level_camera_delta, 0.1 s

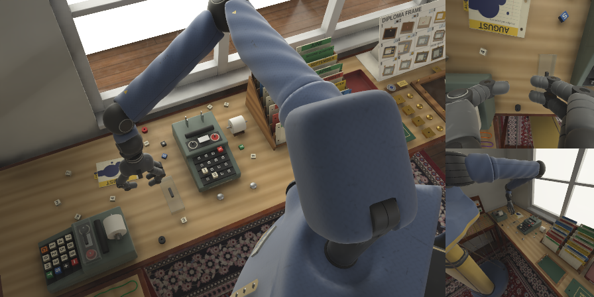R -241 1219 634, 1 100 0, 93 -1 38, 35, tips 0 -30 159, 15 28 161, -15 28 160. Base. Camera 1357, 3 84 54, 100 -3 0

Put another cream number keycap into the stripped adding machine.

R434502481500498501499t500499500i500501500m500500500 B500500500
